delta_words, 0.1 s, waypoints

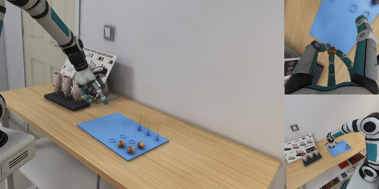R -170 415 1051, 39 91 13, -85 41 -32, 23, tips 0 -18 146, 92 -30 144, 12 16 147, -12 16 146, -90 -29 145. Base. Camera 1372, 4 34 94, 99 -11 0

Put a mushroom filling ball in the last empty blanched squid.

R left 43 up 19 away 58 tipaway 1 ccw 11 close 15t500508496i497501501m495493496r505494496l500501500 B500499500
